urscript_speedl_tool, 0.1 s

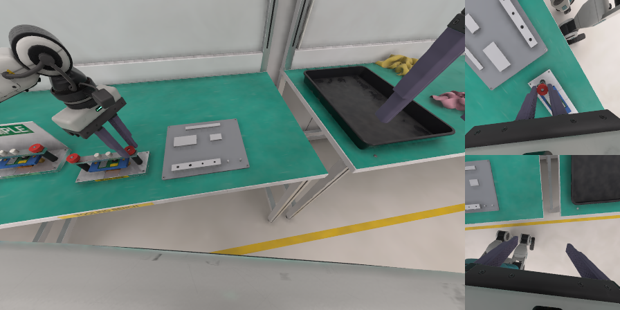R 317 161 198, 0 100 0, 100 0 -6, 128. L -313 364 289, 0 100 0, -28 0 -96, 28. Base. Camera 446, 0 81 59, 100 0 0

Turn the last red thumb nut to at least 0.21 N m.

speedl(in_tool([0.000, 0.000, 0.000, 0.00, 0.00, 0.00]), a=5) # right
rq_move(0) # right
speedl(in_tool([0.000, 0.000, 0.000, 0.02, 0.00, 1.95]), a=5) # left
rq_move(254) # left
set_base([0.000, 0.000, 0.00])
